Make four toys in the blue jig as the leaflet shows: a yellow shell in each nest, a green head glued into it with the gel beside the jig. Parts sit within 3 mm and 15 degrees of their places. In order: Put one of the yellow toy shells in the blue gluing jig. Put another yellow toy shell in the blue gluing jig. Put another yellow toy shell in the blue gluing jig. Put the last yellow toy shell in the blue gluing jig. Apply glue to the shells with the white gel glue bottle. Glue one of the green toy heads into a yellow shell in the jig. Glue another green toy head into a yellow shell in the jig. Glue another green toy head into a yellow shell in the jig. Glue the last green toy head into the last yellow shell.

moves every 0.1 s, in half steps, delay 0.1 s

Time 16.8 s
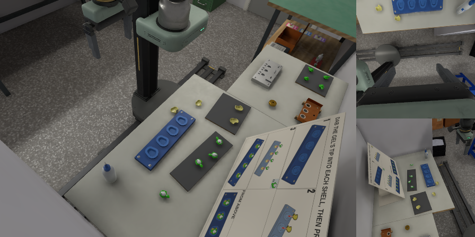C554 R466600382500600500441500419110e510520459

hold
B500496500
B500484500
B500469500
B500456500
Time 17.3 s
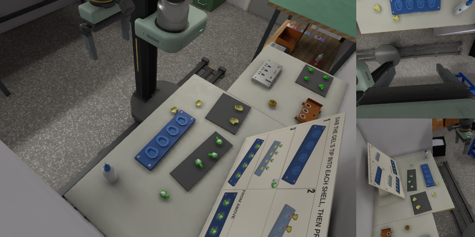C554 R462599377500600500441500419110e506520453

B499447500
B499444500
B500446499
B500453499
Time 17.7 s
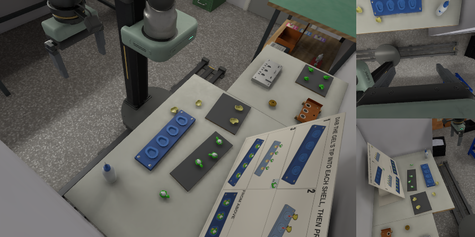C554 R448600357500600500441500419110e491520434

B500463500
B500477500
B500492500
hold
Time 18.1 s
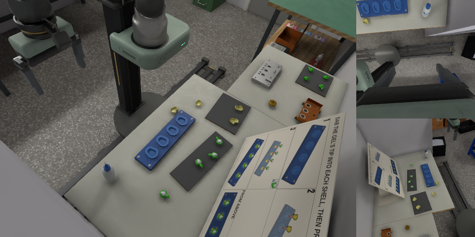C554 R441600348500600500441500419110e484520424

hold
hold
hold
R502502501500500500460
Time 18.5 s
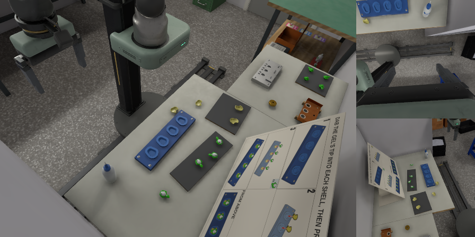C554 R441600349500600500441500419110e485520425

R512508503500500500460
R528516508500500500460
R552528518500502500467
R573542523
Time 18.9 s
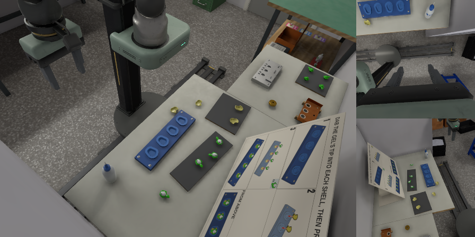C554 R448603350500600500440500420041e486518428

R583548525500502500500
R585550526500504500500
R585548526
R587548527500502500500
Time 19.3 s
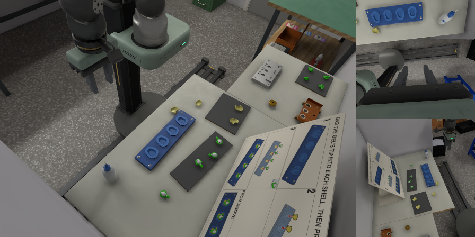C554 R466614356500600500439500421041e490516434

R585550526500504500500
R587550527
R589550527501502498500
R588550528501502498500
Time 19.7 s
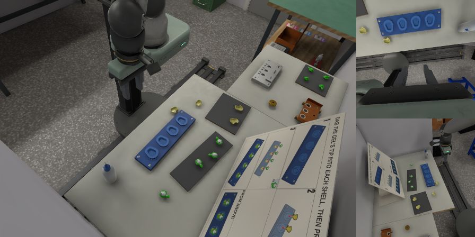C554 R486626362500600500437500422041e495516436

R587550527500502500500
R587550527500504500500
R583550525
R575548523501502498500
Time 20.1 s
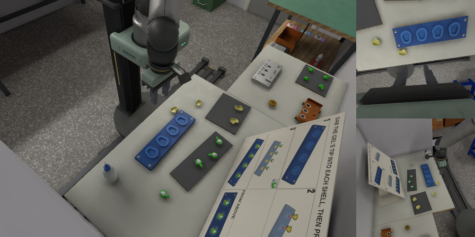C554 R505637368500600500435500424041e501517434

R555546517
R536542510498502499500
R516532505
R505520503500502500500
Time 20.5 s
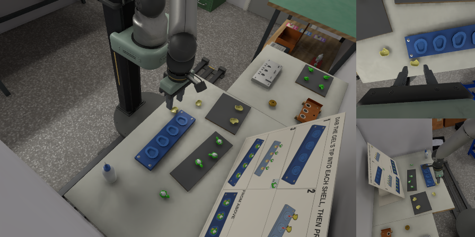C554 R514646370500600500434500425041e506520430

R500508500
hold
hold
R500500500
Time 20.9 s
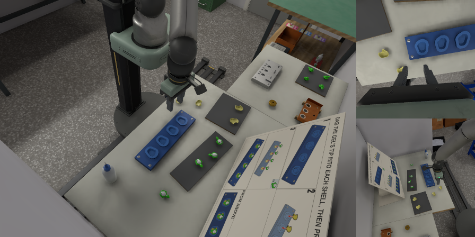C554 R514647371500600500434500425041e507520429

hold
R504500512500498500500
R514498534500494500500
R524500550500490500500
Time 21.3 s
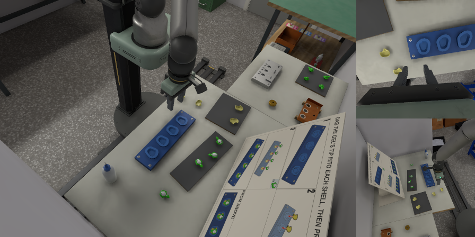C554 R515647374500600500435500424041e506519432

R524508552500490500500
R516518538500492500500
R506528518
R502528504
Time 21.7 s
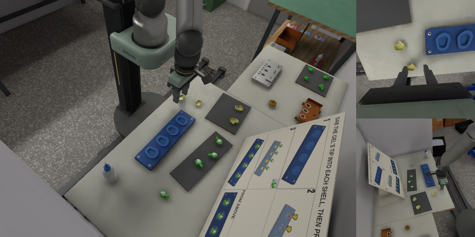C554 R519651382500600500440500420041e507519434

R500518500
hold
R500502500
hold
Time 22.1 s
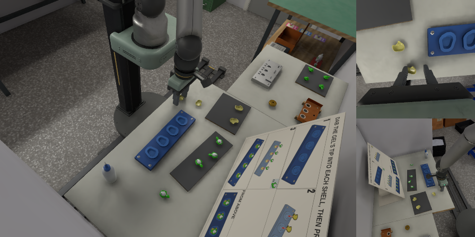C554 R519653382500600500440500420041e508519432

R500502500500500500484
R498502499
hold
hold
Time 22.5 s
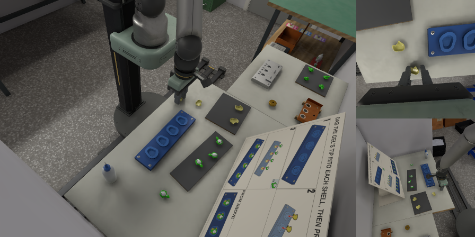C554 R519653382500600500440500420025e508519432

hold
hold
R500494500
R500484500500500500515
R500476500
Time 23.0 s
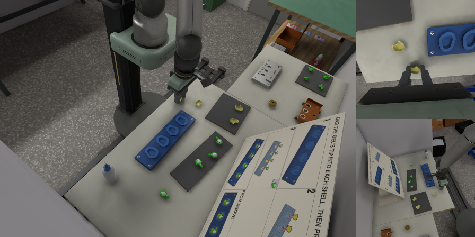C554 R519651382500600500440500420025e507519433

R499474497
R500484500
hold
R500500500
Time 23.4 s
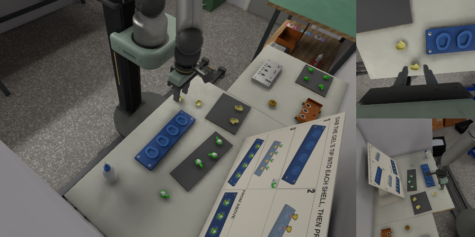C554 R519648382500600500440500420041e506517436

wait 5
R502500501
hold
hold
hold
R497500505500502500500
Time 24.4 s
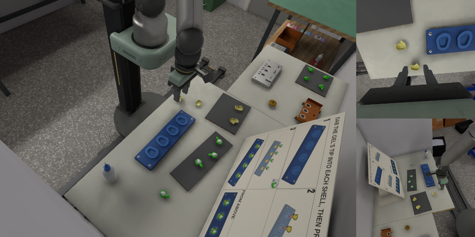C554 R519648382500600500440500420041e506517436

R496500510500504500500
R498510508
R498520503
R497524501
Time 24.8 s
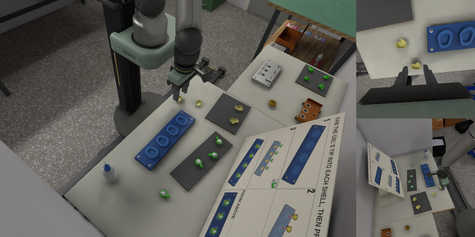C554 R519650384500600500438500421041e506518435

R499520502
R500514500
R500506500
R500502500
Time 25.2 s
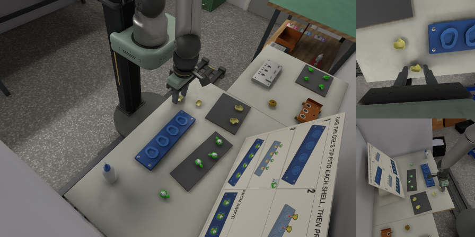C554 R519653384500600500438500421041e508519433

R500500500500500500485
hold
R500500500
hold
R500500500500500500496
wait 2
R500494500
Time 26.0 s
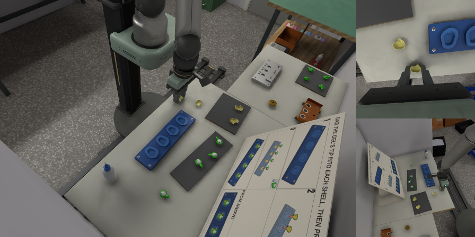C554 R519653384500600500438500421028e508519432

R500484500
R500468500
R499458497500498500500
R495458485500488500500
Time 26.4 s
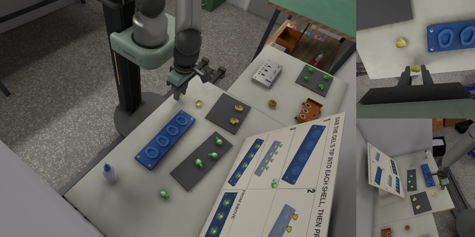C554 R518647384500600500439500421028e505517437

R490466466500474500500
R483480440500454500500
R476492420500438500500
R474498409500430500500
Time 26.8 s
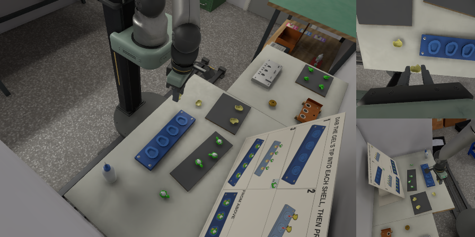C554 R515642371500600500468500405028e503518433

R475500407499426502500
R473502406499426502500
R471502405498424499500
R473502411498424499500e487532441
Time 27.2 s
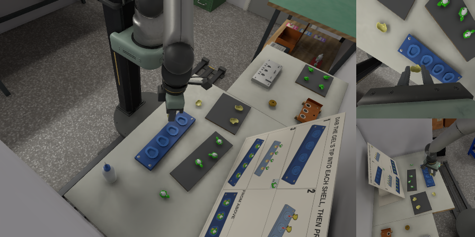C554 R509642350500600501525501403028e501524418

R478506421500426500500
R485516444500430500500
R489524465498436499500
R495522485498452499500
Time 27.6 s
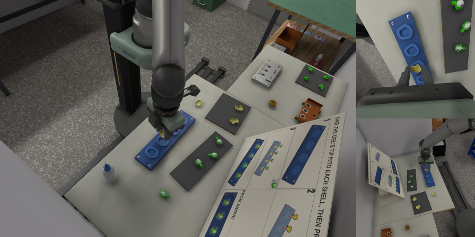C554 R505645337500600500571500430028e497531408

R499516497500470500500
R502508501498486499500
hold
R500500500500500500500
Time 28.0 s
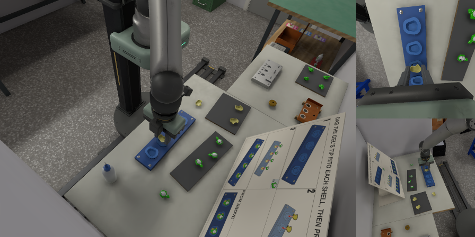C554 R505647337500600500580500440028e496531406

hold
hold
R500504500
R500508500
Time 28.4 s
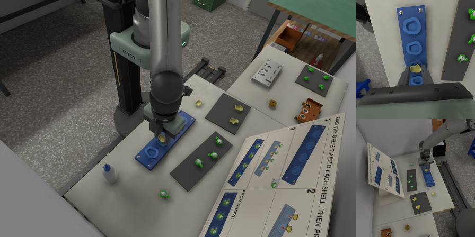C554 R505648337500600500580500440028e496532406

R500512500
R500512500
R500510500
R500508500500500500513
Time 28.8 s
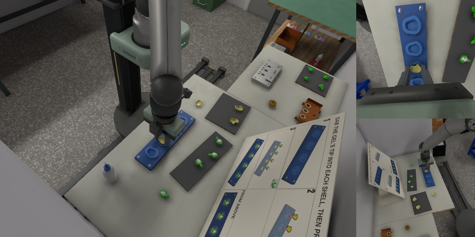C554 R505650337500600500580500440028e496533405

hold
hold
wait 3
R500490500
R502480501
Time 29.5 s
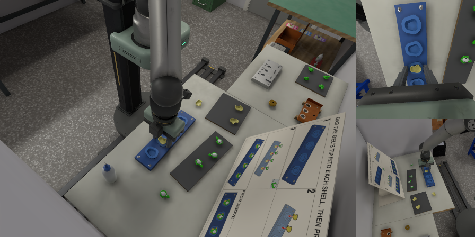C554 R505650337500600500580500440042e496533405

R507468504500502500500
R518462509500506500494
R542468523500512500500
R568484539500520500500
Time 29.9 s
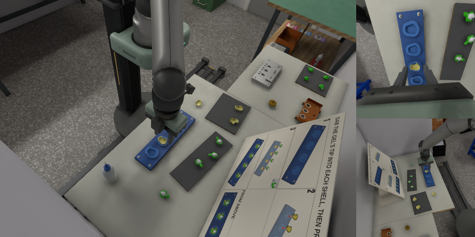C554 R508643338500600500578500438035e498529410

R586494548500526500500
R592498552500530500500
R596500554500530500500
R595500556502530501500
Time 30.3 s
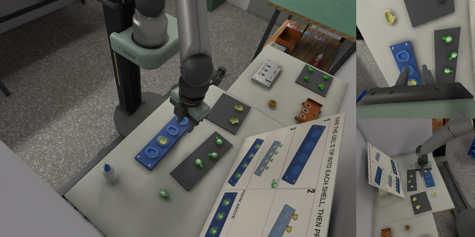C554 R527642349500600500564500423035e507526417

R591500554502530501500
R591500551500530500500
R592500552500530500500
R596500554501530498500
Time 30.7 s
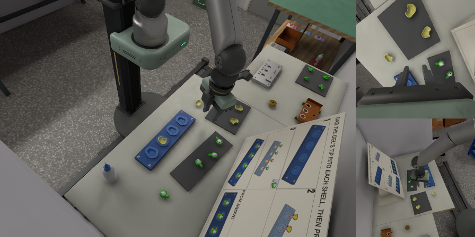C554 R548642361500600500544500410035e516526423

R594500553501530498500e548504529
R590502553500530500500
R576508544500528500500
R556516532500526500500
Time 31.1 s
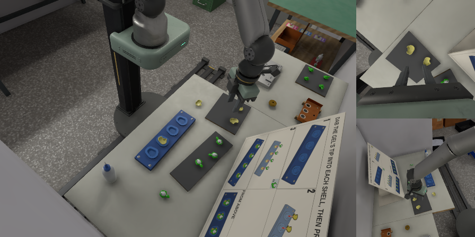C554 R568642373500600500522500403035e526527429

R532518517500520500500
R513514506500514500500
R502508501
hold
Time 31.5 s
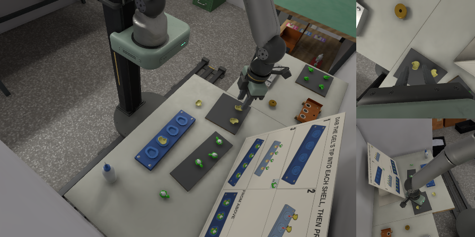C554 R574646376499600500508500400035e530529429

hold
hold
R500508500
R500518500
R500524500500498500500
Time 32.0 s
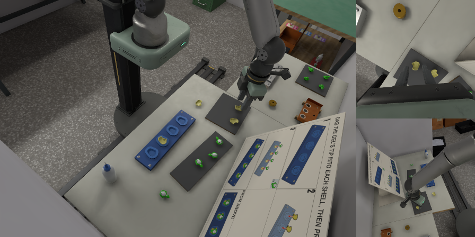C554 R574647376500600500509500400035e531530428

R500526500
R500520500
R500510500
hold
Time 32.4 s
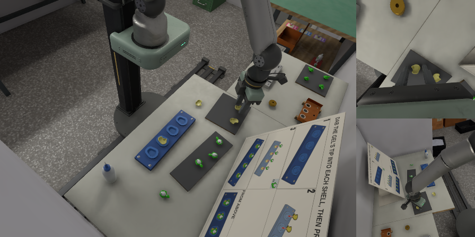C554 R574652376500600500510500400035e532532427

R500502500
R500500500500498500484
R500500500
hold
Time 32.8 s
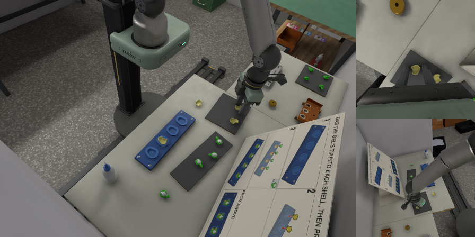C554 R574652376500600500510500401022e532532427

hold
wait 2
R500492500
R500482500
R498468499500502500500
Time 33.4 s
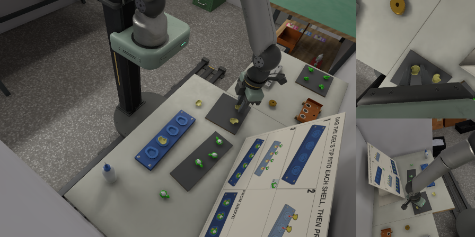C554 R574651376500600500510500401022e531531427

R490458496
R469462490500506500500
R444474480500512500500
R423488472500518500500
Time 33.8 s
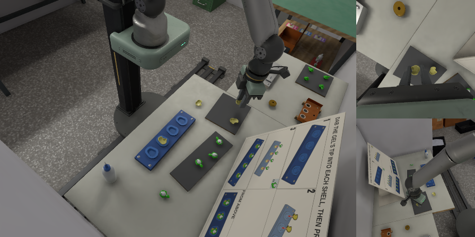C554 R569643374500600500507500400022e525527430

R409496468500520500500
R404500465500520500500
R404500465500522500500
R404500465500522500500
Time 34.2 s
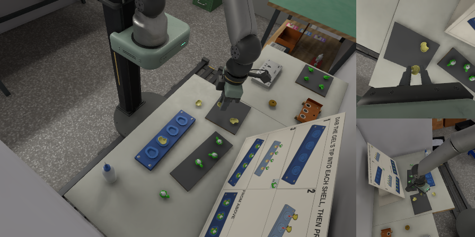C554 R549642367500600500491500400022e517524428

R403500467500520500500
R405504468502522501500
R414506468499522502500
R436516477499520502500
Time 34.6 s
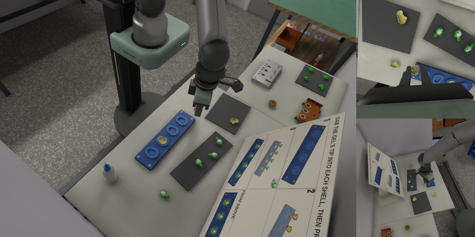C554 R528642360500600500474500403022e511523424

R462524486500518500500
R485524493500514500500
R496516500500510500500
R500508500
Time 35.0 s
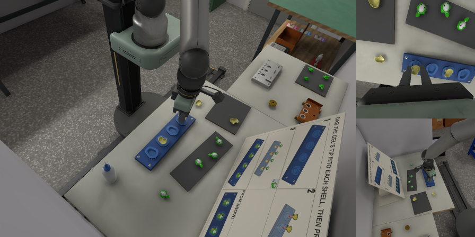C554 R521647357500600500463500407022e511525421

hold
hold
hold
R500504500500498500500
R499508502500496500500
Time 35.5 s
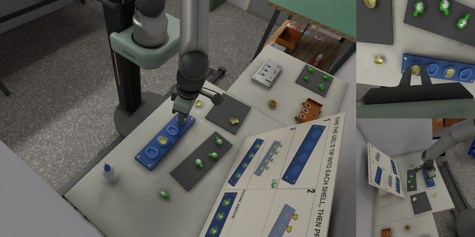C554 R521648357500600500462500408022e511525420

R499510502500496500500
R500510500500496500500
R500510500
R500506500500500500513
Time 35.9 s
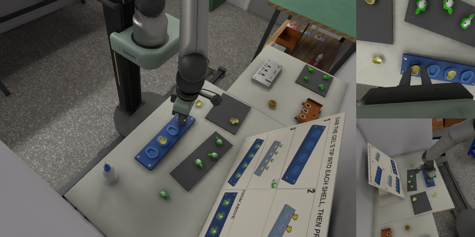C554 R521650357500600500465500406022e511526419

hold
hold
hold
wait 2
R500492500
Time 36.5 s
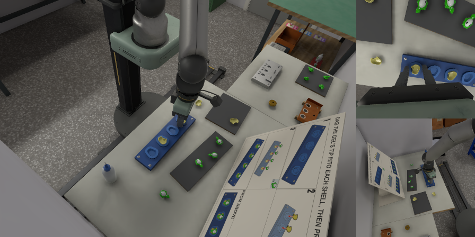C554 R521650357500600500464500407035e511526419

R502480501
R506468506
R511462516500500500505
R527470540
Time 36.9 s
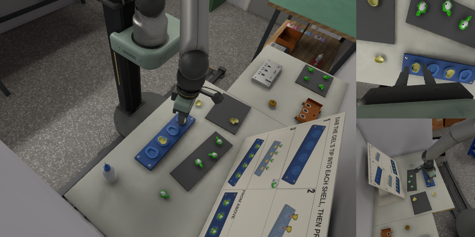C554 R522645358500600500464500407035e510523424

R543484564500502500500
R554496580500504500500
R556502581
R543514564500502500500
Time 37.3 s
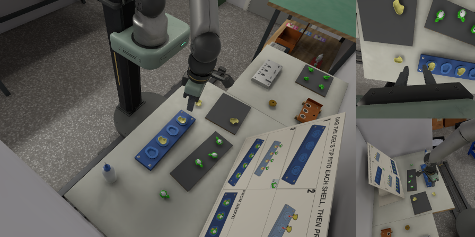C554 R532642373500600500463500407040e510519434

R527524540500504500500
R513524517
R504518505
R498510499
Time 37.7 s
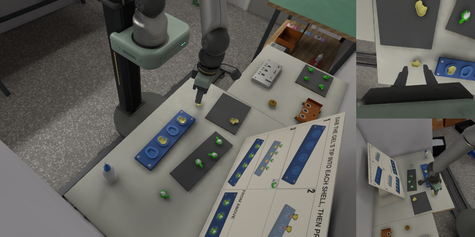C554 R537646380500600500461500408040e513520435

hold
R500500500
hold
hold
R500508500
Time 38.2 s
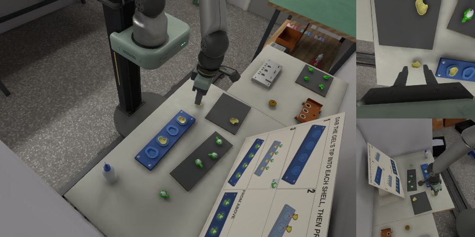C554 R537647380500600500461500408040e513520434

R500516500e516508493
R500522500
R500524500
R500520500
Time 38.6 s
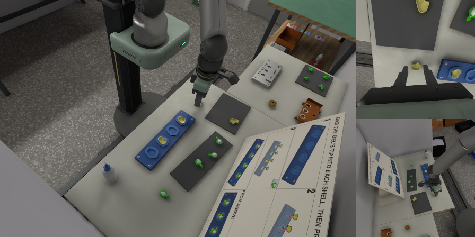C554 R537652380500600500461500408040e516522432

R500510500
R500504500
hold
hold
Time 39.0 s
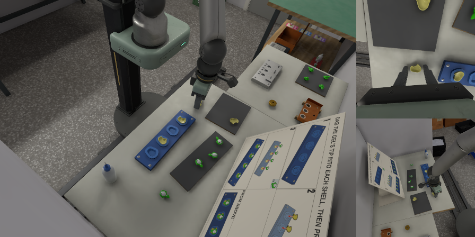C554 R537653380500600500461500408040e517522431

R500500500500500500485
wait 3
R500500500500500500496
hold
hold
R500492500
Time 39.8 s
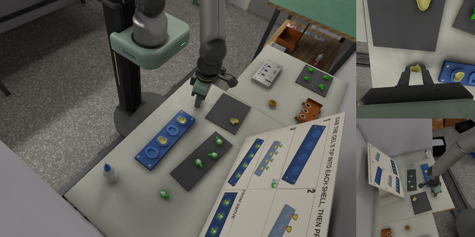C554 R537653380500600500461500408028e517522431

R500480500
R498466499
R498458496502496501500
R489460484502486501500
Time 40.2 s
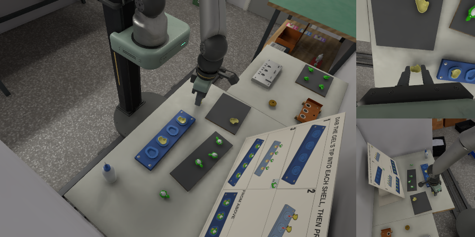C554 R537648380500600500462500408028e513520435

R478466468500472500500
R461480445500452500500
R448494428500436500500
R441500420500430500500
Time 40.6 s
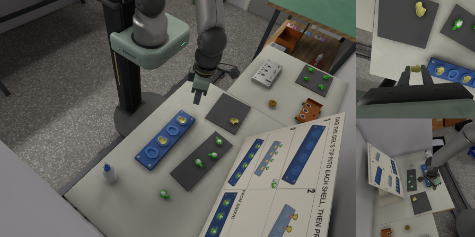C554 R530642371500600500489500401028e509520430

R440500418498426499500
R442502422498426499500
R448506428500426500500
R464516448499428502500
